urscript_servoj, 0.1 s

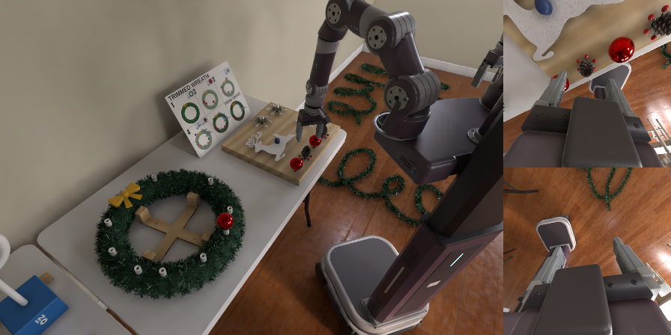R joints 45 11 38 96 0 35 -44, 316 -440 1066, 0 0 -100, 0 -100 0, 94. L joints 16 45 28 102 -7 6 -11, 378 283 892, -1 1 -100, -2 -100 -1, 75. Torso joints 834. Base. Camera -489 774 1652, 69 -20 -70, -27 -96 0
servoj([0.7769, 0.1889, 0.6682, 1.6684, -0.0021, 0.6159, -0.7751]) # right
rq_move(0) # right
servoj([0.2814, 0.7816, 0.4964, 1.7726, -0.1177, 0.1015, -0.1890]) # left
rq_move(52) # left
set_torso([0.834])
set_base([0.000, 0.000, 0.0000])

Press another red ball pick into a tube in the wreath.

servoj([0.7778, 0.1891, 0.6680, 1.6683, -0.0001, 0.6169, -0.7777]) # right
servoj([0.1498, 0.8476, 0.4499, 1.6988, -0.0012, 0.1515, -0.2790]) # left
set_base([0.000, 0.000, -0.0005])
